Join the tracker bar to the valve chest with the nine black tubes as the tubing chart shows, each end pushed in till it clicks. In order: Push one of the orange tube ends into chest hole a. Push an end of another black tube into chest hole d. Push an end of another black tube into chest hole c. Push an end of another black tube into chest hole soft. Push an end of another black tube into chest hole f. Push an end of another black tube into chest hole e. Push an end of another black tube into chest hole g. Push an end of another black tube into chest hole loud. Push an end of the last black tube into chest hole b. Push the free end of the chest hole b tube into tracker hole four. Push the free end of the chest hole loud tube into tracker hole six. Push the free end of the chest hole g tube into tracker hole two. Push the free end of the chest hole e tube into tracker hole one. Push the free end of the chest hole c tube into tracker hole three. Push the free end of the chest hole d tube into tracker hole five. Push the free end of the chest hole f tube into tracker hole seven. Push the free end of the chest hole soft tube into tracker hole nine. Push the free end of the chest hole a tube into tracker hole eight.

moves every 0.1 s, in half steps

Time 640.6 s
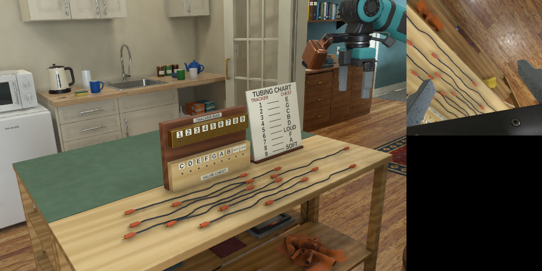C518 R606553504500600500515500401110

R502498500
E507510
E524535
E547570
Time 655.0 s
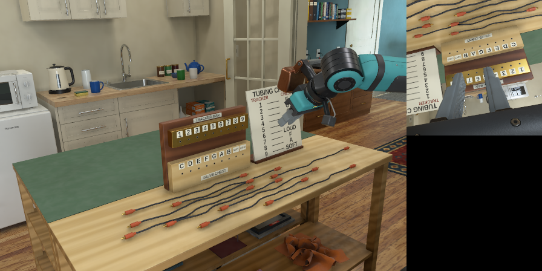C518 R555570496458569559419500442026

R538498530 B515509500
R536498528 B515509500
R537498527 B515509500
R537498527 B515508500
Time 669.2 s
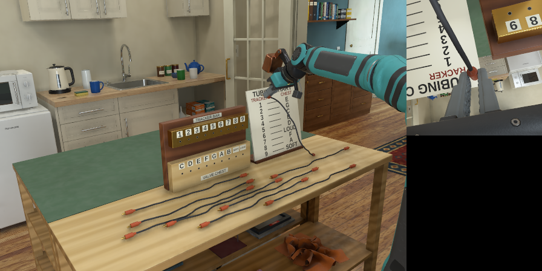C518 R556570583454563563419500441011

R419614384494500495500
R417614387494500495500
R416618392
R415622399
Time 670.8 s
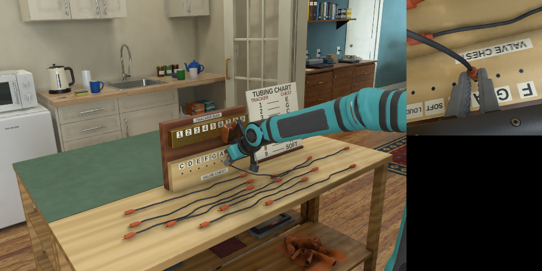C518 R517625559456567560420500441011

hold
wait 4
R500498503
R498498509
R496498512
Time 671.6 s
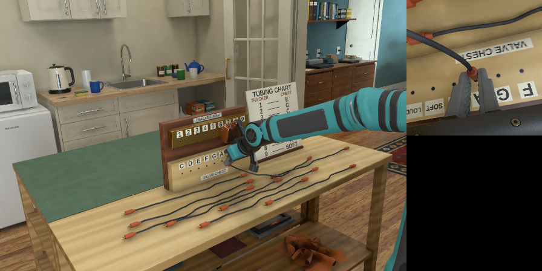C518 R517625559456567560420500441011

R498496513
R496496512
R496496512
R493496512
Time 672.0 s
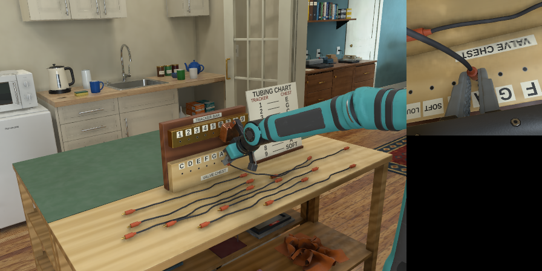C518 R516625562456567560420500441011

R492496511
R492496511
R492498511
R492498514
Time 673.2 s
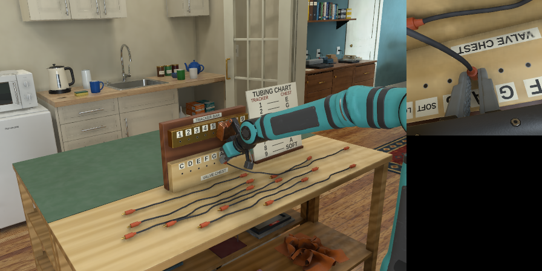C518 R513625565456567559420500440011

hold
hold
hold
R502496497
R506490489
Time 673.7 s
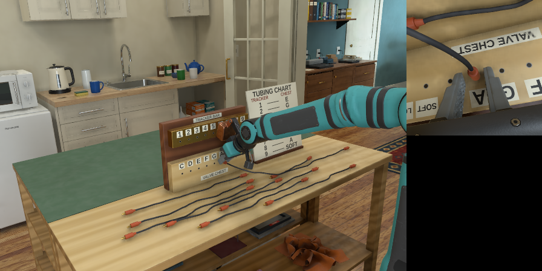C518 R513625565456567559420500440026

R510480480502498501500
R507464458502490501500
R498452432500476500500
R474452402500462500500
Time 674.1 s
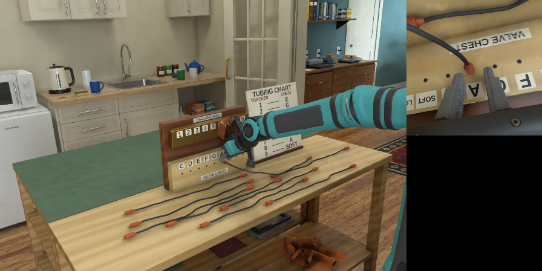C518 R514621560453567558422500437026

R446458382500448500500
R420470373500438500500
R405480375500432500500
R400490380498432501500
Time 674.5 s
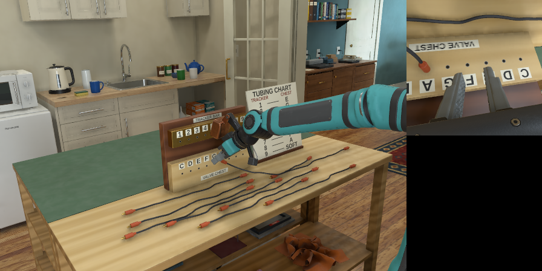C518 R504616542439567543443501418026

R397496386498430501500
R398500390498430501500
R396502393498430501500
R397504394499430503500
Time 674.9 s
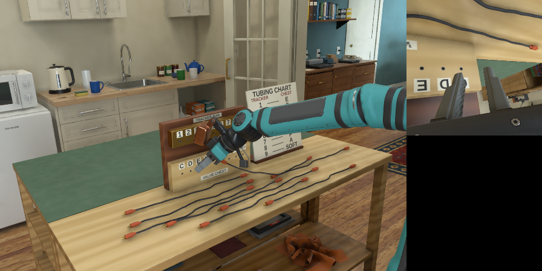C518 R488616525429568518476501403026

R396506396499430502500
R395510395498430502500
R393510395498430502500
R391514391498432502500
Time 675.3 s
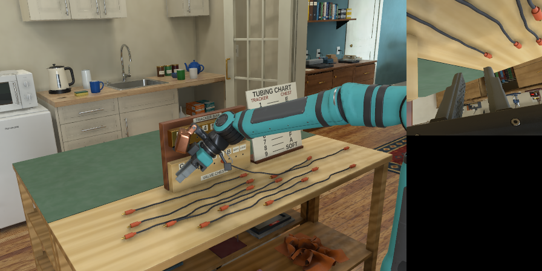C518 R472617510427567492512501401026

R388518388498432502500
R390526391498436500500
R397534400498440499500
R418542420498452499500
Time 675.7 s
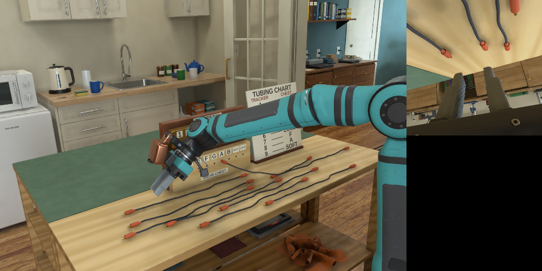C518 R455621493434567467545500410026

R443546443499464502500
R469540466499476502500
R486526481
hold
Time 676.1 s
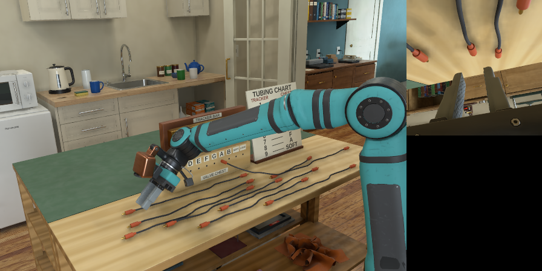C518 R448627486440567457559500419026

hold
R501500498
hold
hold
hold
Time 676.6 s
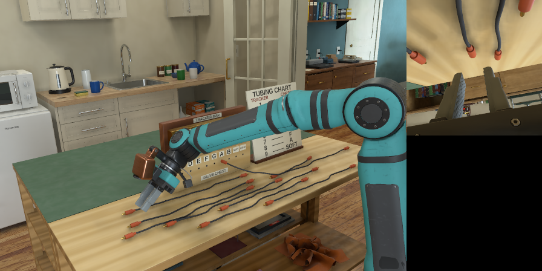C518 R447628486440567456559500419026

R488524489
R475548479
R467562474500502500500
R471556476
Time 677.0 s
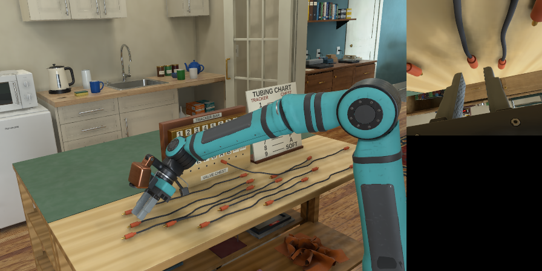C518 R444635483440567456559500419026

R483536483
R491522491
R498510496
hold
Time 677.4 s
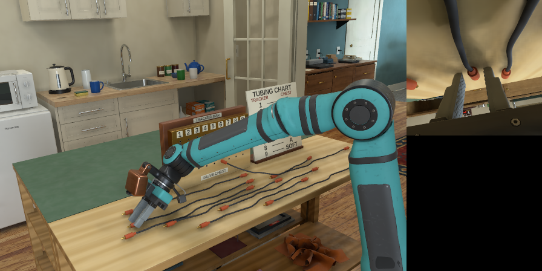C518 R442639482440567457559500419026

hold
hold
R501498498500500500474
hold
hold
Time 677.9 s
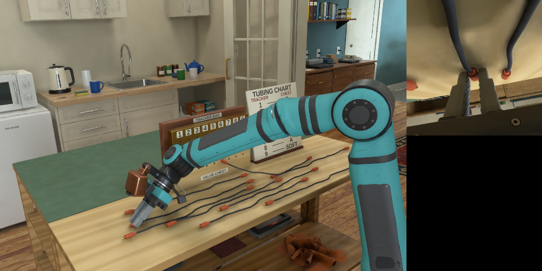C518 R442639482440567456559500419012

hold
R504496498
R504492498
R504484498
R504464498
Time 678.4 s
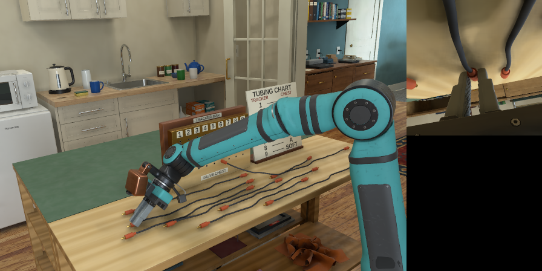C518 R442638482440567456559500419011

R504440498
R497404500
R489374505500502500500
R477346511499514502500
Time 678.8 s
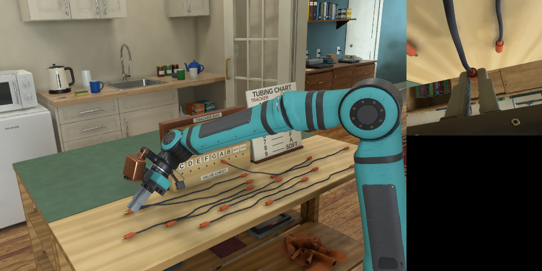C518 R441625482440567457558500419011

R470330515499528502500
R463324518499546504500
R458326521498558506500
R459334520498568508500
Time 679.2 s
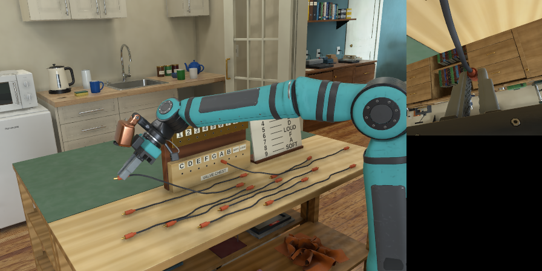C518 R435599485431566471538499408011

R458342520498572508500
R459352519499574508500
R458356518501574511500
R457362516502574510500
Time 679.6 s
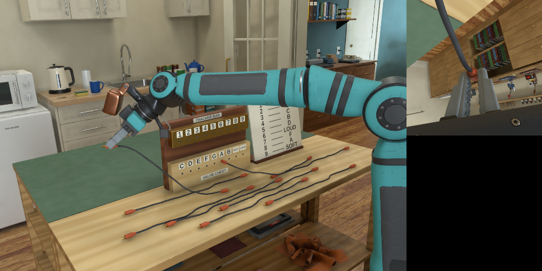C518 R429576489423564499500499400010

R455364516503572510500
R455364514502572508500
R453362513503574508500
R453358511504574509500
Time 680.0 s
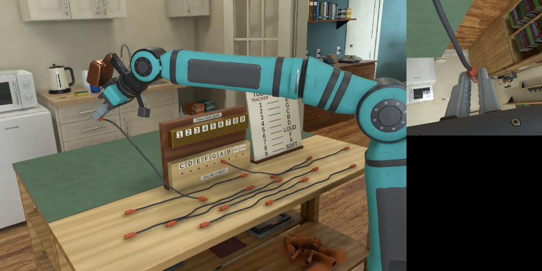C518 R421556491426561529463499407011

R455354509505574509500
R456348509506572508500
R463344508506570506500
R478356503506562505500
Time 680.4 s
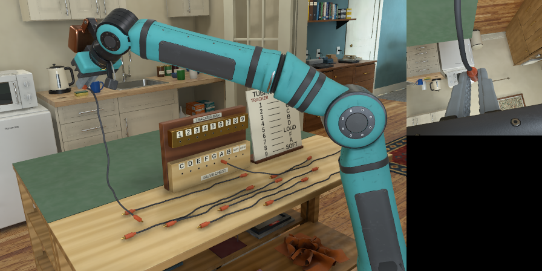C518 R414533493440558555432499427011

R501384502505552503500
R537456500504534501500
R568530503501518498500
R595590511498508496500
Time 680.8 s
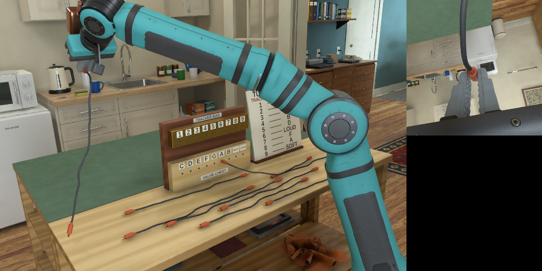C518 R419527493451557566420500441011

R608618518495502496500
R616628528494500495500
R619632534492500494500
R624628541492500494500
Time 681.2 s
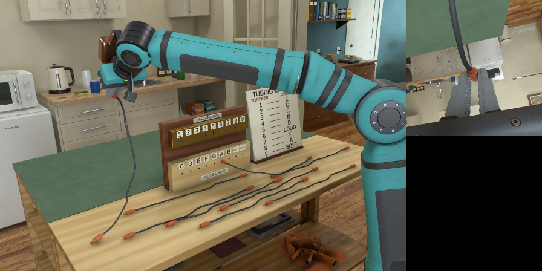C518 R436547498452559565419500441011

R626626545492500494500
R628624549492500494500
R627622553492500494500
R627622556492500494500
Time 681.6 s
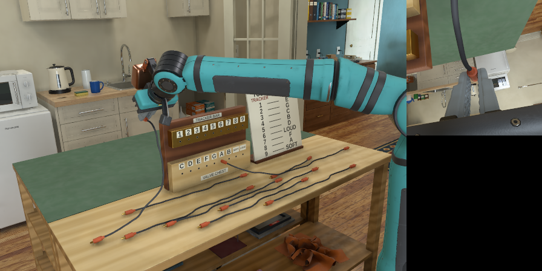C518 R455566506454563562419500441011

R623622558
R622624560495502494500
R619626561496502495500
R615630563496502495500
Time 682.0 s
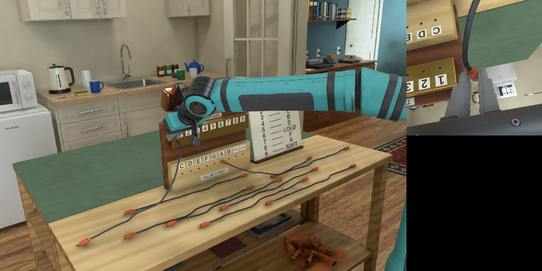C518 R474586515456566561419500441011

R607632564497500498500
R596638565
R582642567
R556638569
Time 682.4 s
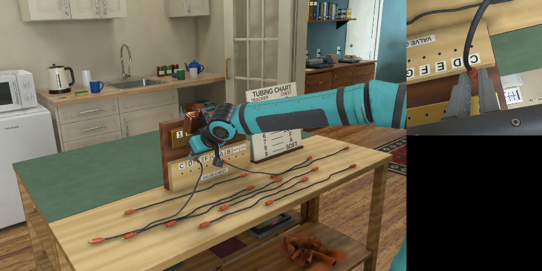C518 R487604524456567560420500441011

R531628570
R507600565
R493570557
R489538539
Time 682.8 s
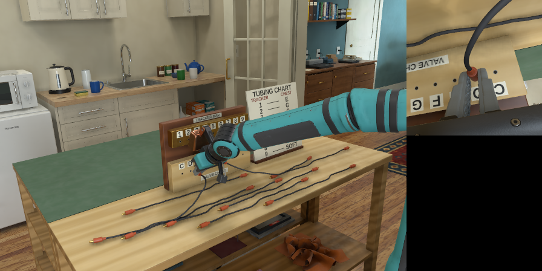C518 R489622535456567560419500441011

R493518522
hold
hold
hold
R500496500
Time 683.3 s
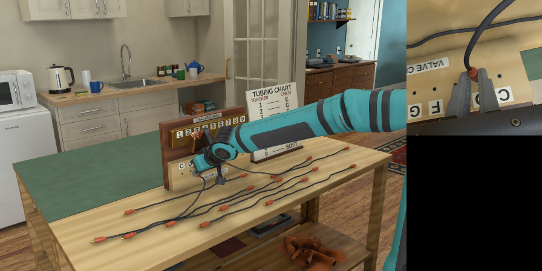C518 R488625538456567560419500441011

R498496503498500499500
R497498508
R496498509497500498500
R496498512497500498500
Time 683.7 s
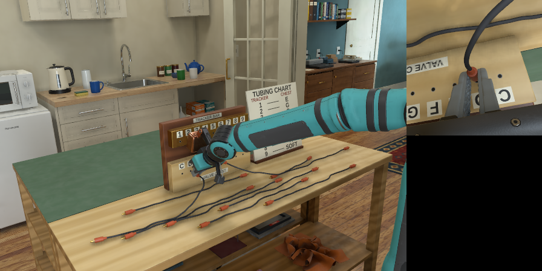C518 R488625539457568559419500441011

R495496511497500498500
R493496512
R493496512
R493498512
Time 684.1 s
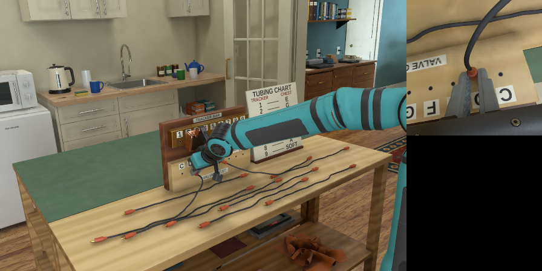C518 R486625541457569558419500441011

R493498512
R493498512
R493498512
R491498513
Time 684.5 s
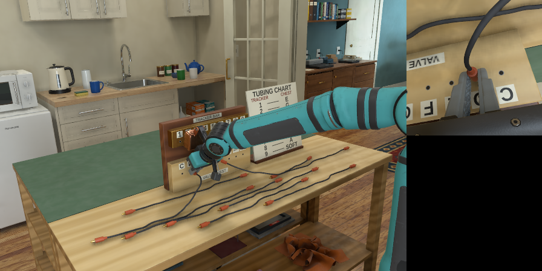C518 R485625543457569558419500441011

R492498511
R492498511
hold
R500498503
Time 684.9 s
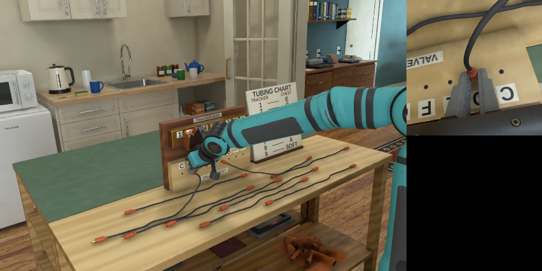C518 R484625544458570558419500441011

R503498500
hold
hold
R503498500502500501515
hold
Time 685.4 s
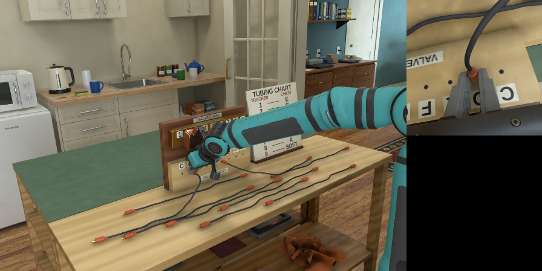C518 R484625544457569558419500441013

hold
R501496498
R502496497
R505486489500498500500
R512476477500496500500
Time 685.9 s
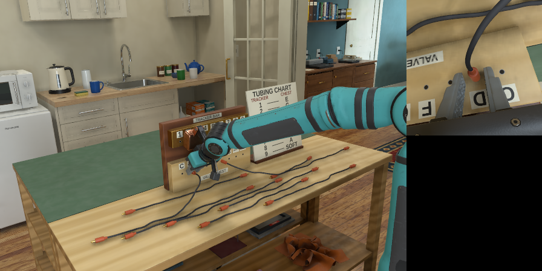C518 R484625544457569558419500441026

R516460455500484500500
R514450434500470500500
R498450410500452500500
R475458396502440501500
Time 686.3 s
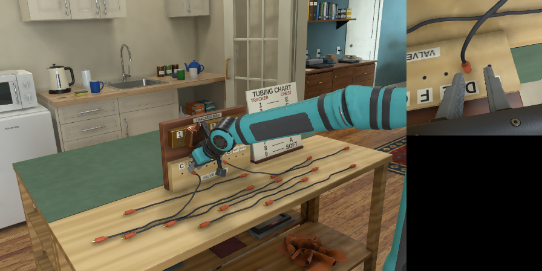C518 R486619535451569553427500432026

R449472394501432501500
R429484400501430501500
R415494411500428503500
R407500419499428503500
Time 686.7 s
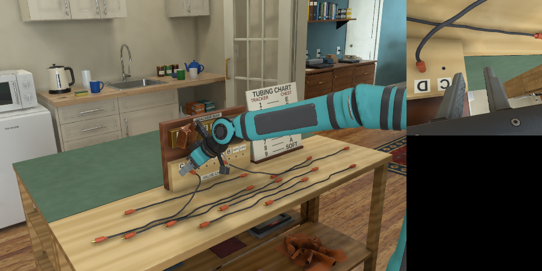C518 R477616520435569533456501410026

R401504426500428504500
R398508434500428504500
R390516441499428502500
R387520449498428502500
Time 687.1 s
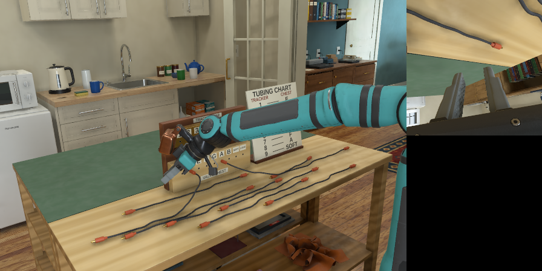C518 R462617510427568507492501400026

R388530457498430502500
R394538467498436504500
R416546477498448504500
R441548487497460504500
